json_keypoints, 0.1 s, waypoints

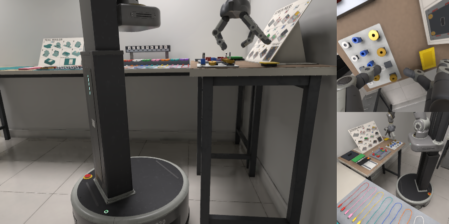R 337 -345 930, 1 -3 -100, 46 -89 3, 55, tips 0 -42 169, 30 120 161, 0 37 166, -30 122 159. Base. Camera -380 -998 909, 51 82 -26, 85 -53 -2
{"arm": {"points": [336.0, -341.7, 1049.8, 320.3, -311.6, 928.7, 354.7, -378.3, 931.0], "thumb": [0.0, -41.8, 169.1], "index": [30.3, 120.2, 161.0], "middle": [0.0, 36.6, 165.8], "ring": [-30.3, 122.0, 159.5]}, "base": [0.0, 0.0, 0.000]}

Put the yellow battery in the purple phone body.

{"arm": {"points": [364.9, -407.0, 1049.8, 342.7, -381.2, 928.5, 391.7, -440.0, 931.2], "thumb": [0.0, -40.8, 164.1], "index": [30.3, 125.2, 157.0], "middle": [0.0, 38.6, 165.8], "ring": [-30.3, 125.0, 156.5]}, "base": [0.9, 0.0, 0.000]}
